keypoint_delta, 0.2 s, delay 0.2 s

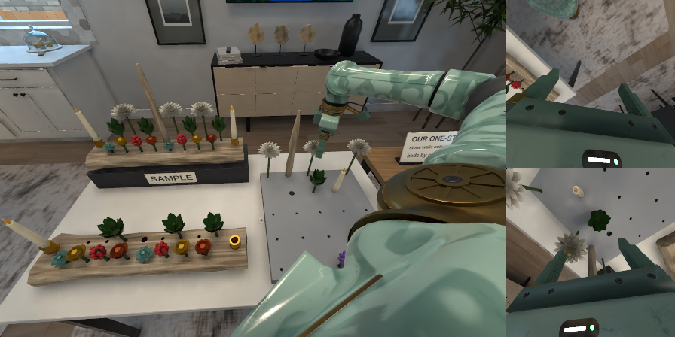R 228 397 521, -1 100 0, -38 -1 -92, 98. L -500 295 -168, 0 100 0, -73 0 -68, 110. Base. Head -43 44. Camera 605, 0 70 72, 100 0 0

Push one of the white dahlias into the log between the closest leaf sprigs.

R513510552508500498491501505 L500500500 E500500
